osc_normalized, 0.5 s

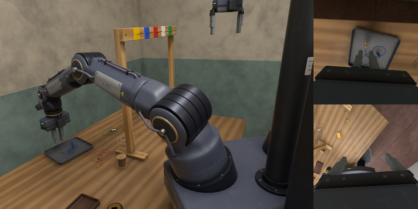R 490 -153 1272, 0 0 -100, 0 -100 0, 110. L 556 600 851, 5 5 -100, 72 -70 0, 18. Base. Camera -353 350 1298, 92 -20 -34, -24 -97 -5

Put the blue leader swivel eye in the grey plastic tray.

[-0.002, -0.004, 0.000, 0.000, 0.000, 0.000, -1.00, -0.155, -0.162, 0.517, 0.009, 0.006, -0.001, 0.04, 0.000, 0.000, 0.000]
